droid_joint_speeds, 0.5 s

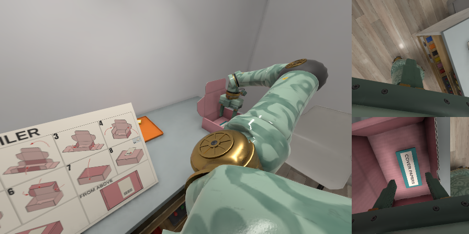R joints 73 135 -91 77 -86 87 -143, 55 -743 77, 1 0 -100, -82 57 -1, 62. L joints 124 63 -83 138 -117 119 -128, 397 236 157, 18 -1 -98, 27 -96 6, 0. Torso joints 192. Base. Head -73 31. Camera 161 -86 428, 26 -82 -51, -95 -30 0

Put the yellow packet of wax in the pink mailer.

[0.00, 0.35, 0.34, 0.72, 0.04, -0.10, 0.10, 0.41, 0.00, 0.00, 0.00, 0.00, 0.00, 0.00, 0.00, 1.00, 0.000, 0.000, 0.000, 0.000, 0.00, 0.00]
